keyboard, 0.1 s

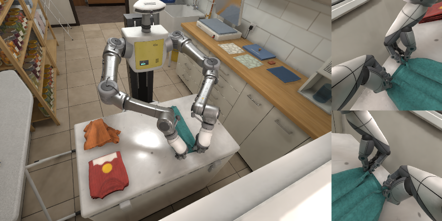R 143 795 405, 3 99 11, 68 6 -73, 0, tips 19 51 130, 28 61 135, 7 60 135, -11 55 131. L 237 793 435, -9 99 6, 13 -5 99, 0, tips 17 -43 135, 26 -56 136, 6 -52 136, -11 -51 131. Base. Camera 829, 6 74 66, 100 -9 0

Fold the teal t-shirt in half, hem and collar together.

R> a1 r9 w3 middle 0 -1 0 L> a1 r9 w3
